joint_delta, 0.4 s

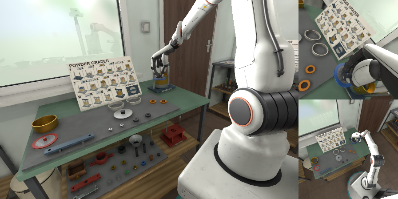R joints 39 19 95 25 59 -92, 614 -279 154, 2 1 -100, 96 27 2, 2, tips 22 57 176, 34 80 178, 9 82 177, -14 58 86, -31 57 78. Torso joints 405. Base. Camera 56 403 392, 63 -64 -43, -73 -68 -6

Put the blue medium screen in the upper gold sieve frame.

R545621318454585478498t500503499i499498499m500498499r500500500l500500500 B500500500
